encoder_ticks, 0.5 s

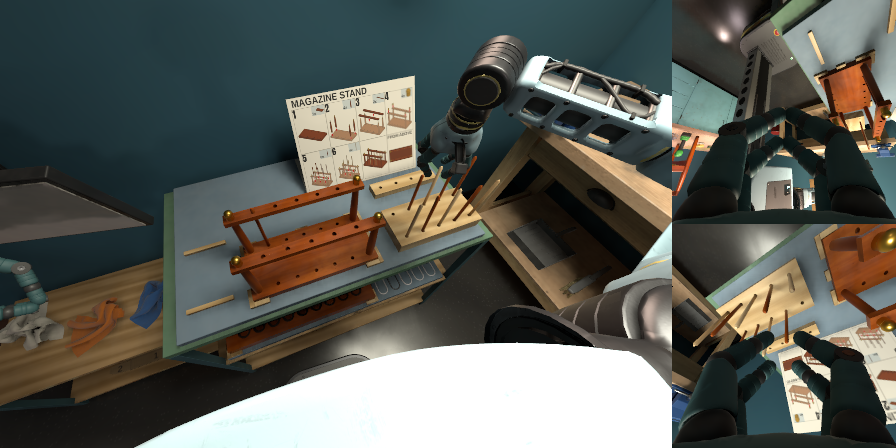R joints 90 78 -84 120 80 -90 -25, 447 -346 1088, 21 -12 -97, 41 91 -2, 19, tips 19 -18 132, 19 18 131, -19 16 131, -19 -17 131. L joints 118 88 -118 96 -54 104 -18, 346 382 1104, -30 -53 -79, 87 -50 0, 0, tips 19 8 130, 19 -5 130, -19 -7 130, -19 6 131. Torso joints 785. Base. Head -16 57. Camera 120 -19 1473, 53 -15 -84, -28 -96 0
3070,2941,1087,3410,2953,1024,1765,19,19,-18,132,19,18,131,-19,16,131,-19,-17,131,3391,3052,708,3137,1438,3226,1840,0,19,8,130,19,-5,130,-19,-7,130,-19,6,131,785,0,0,2048,1863,2693

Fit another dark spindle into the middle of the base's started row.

2965,2990,1027,3391,2860,1164,1748,19,19,-18,132,19,17,131,-19,17,131,-19,-17,132,3391,3052,708,3137,1437,3226,1840,0,19,6,129,19,-1,129,-19,-4,129,-19,3,129,785,0,0,2048,1863,2693
